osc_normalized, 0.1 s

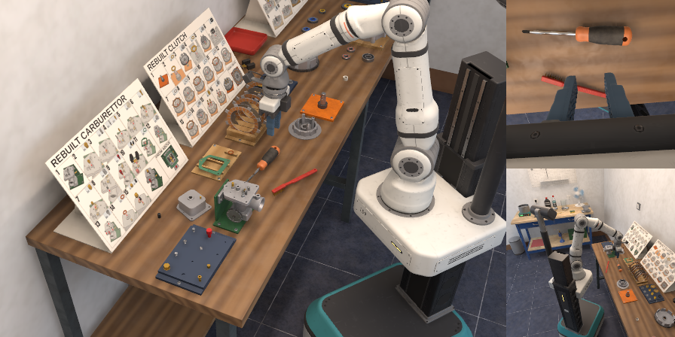R 323 -311 1009, 1 0 -100, -81 -59 -1, 30. Base. Camera 1066 941 2119, -36 -66 -66, -88 47 0

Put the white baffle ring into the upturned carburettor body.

[-0.125, -0.079, -0.009, -0.003, -0.002, -0.007, 0.45, 0.000, 0.000, 0.000]
